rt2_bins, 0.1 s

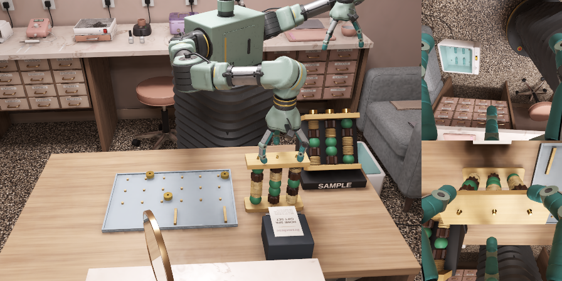R 598 -284 215, -1 1 -100, -92 -40 0, 98, tips 0 -57 147, 49 28 147, -50 29 147. L 351 286 339, 0 0 -100, 0 -100 0, 142, tips 0 82 147, 71 -41 147, -71 -41 147. Base. Camera 1208 -1007 859, -66 52 -54, 62 78 -2

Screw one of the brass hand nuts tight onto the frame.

0 126 125 138 128 128 132 116 128 131 128 126 127 128 130 126 128 128 128 128 128 128 128 0 128 128 128 128 128 128 128 128 128 128 128 128
